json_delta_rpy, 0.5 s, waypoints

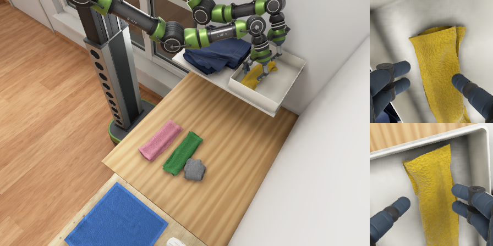R 716 79 425, 0 -1 -100, -97 25 0, 50, tips 0 -35 145, 12 33 147, -12 33 147. L 734 244 428, 0 0 -100, 87 -49 0, 50, tips 0 34 146, 12 -33 147, -12 -33 147. Base. Camera 783 -778 1241, -22 47 -85, 87 49 5

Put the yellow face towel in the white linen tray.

{"right": {"position": {"x": -3.2, "y": 0.5, "z": -25.3}, "grip": 0.28, "thumb": {"thumb_x": 0.0, "thumb_y": 7.2, "thumb_z": 0.4}, "index": {"index_x": 0.0, "index_y": -6.6, "index_z": -0.5}, "middle": {"middle_x": 0.0, "middle_y": -6.6, "middle_z": -0.5}}, "left": {"position": {"x": 6.1, "y": 1.0, "z": -25.4}, "grip": 0.27, "thumb": {"thumb_x": 0.0, "thumb_y": -6.8, "thumb_z": -1.1}, "index": {"index_x": 0.0, "index_y": 6.1, "index_z": -0.8}, "middle": {"middle_x": 0.0, "middle_y": 6.4, "middle_z": -0.8}}, "base": {"forward": 0.0, "left": 0.1, "turn_left": 0.0}}
